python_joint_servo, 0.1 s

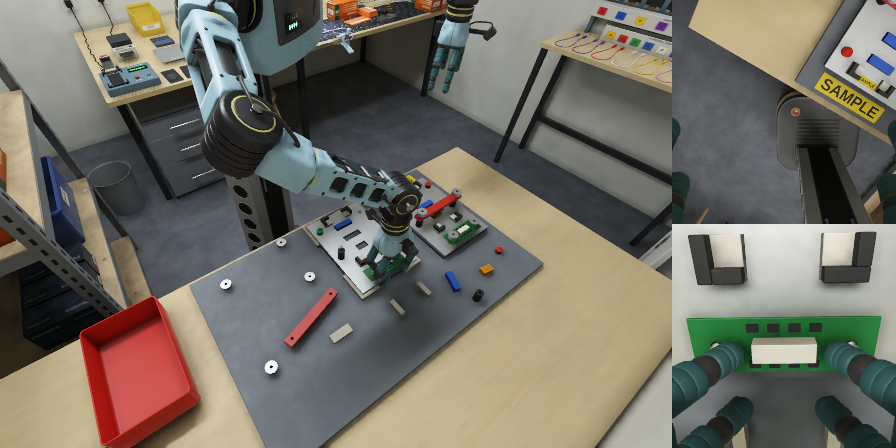R joints 67 48 -104 86 69 -57 -13, 472 -274 61, 7 -4 -100, 51 86 0, 44, tips 18 -30 130, 19 30 130, -19 27 131, -19 -27 131. L joints 96 52 -97 113 -87 87 -29, 436 183 315, 0 0 -100, 0 -100 0, 112, tips 19 66 131, 19 -66 131, -19 -66 131, -19 66 131. Torso joints 868. Base. Camera 550 -733 716, -29 60 -75, 91 42 -1
right.servo_j([1.165, 0.843, -1.821, 1.500, 1.210, -0.988, -0.220])
right.gripper.move(0.044)
right.move_thumb(0.018, -0.030, 0.130)
right.move_index(0.019, 0.030, 0.130)
right.move_middle(-0.019, 0.027, 0.131)
right.move_ring(-0.019, -0.027, 0.131)
left.servo_j([1.675, 0.907, -1.688, 1.975, -1.526, 1.514, -0.506])
left.gripper.move(0.112)
left.move_thumb(0.019, 0.066, 0.131)
left.move_index(0.019, -0.066, 0.131)
left.move_middle(-0.019, -0.066, 0.131)
left.move_ring(-0.019, 0.066, 0.131)
torso.move(0.868)
base.move(0.000, 0.000, 0.000)

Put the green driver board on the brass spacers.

right.servo_j([1.215, 0.901, -1.839, 1.599, 1.211, -1.020, -0.203])
right.gripper.move(0.055)
right.move_thumb(0.018, -0.032, 0.131)
right.move_index(0.019, 0.033, 0.131)
left.servo_j([1.676, 0.907, -1.687, 1.976, -1.525, 1.514, -0.505])
